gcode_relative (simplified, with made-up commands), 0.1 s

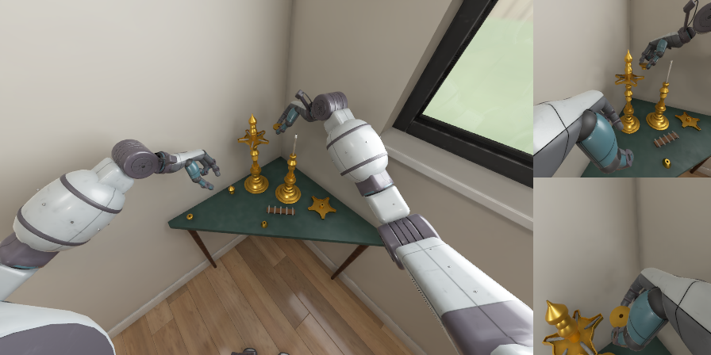R 842 21 353, 1 63 -78, 100 0 1, 27, tips 21 25 153, 22 89 154, 8 56 78. L 567 248 293, -3 -47 -88, -100 8 -1, 26, tips 22 -26 153, 22 -90 155, 9 -55 92. Base. Head 6 48. Camera 135 8 805, 66 7 -74, 10 -100 0

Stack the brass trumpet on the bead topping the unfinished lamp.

T1 G91 G1 X-14.3 Y-8.8 Z16.0 A0.0 B-0.2 C0.7 S11.7
T2 G91 G1 X0.0 Y0.0 Z0.0 A0.0 B0.0 C0.0 S26.1
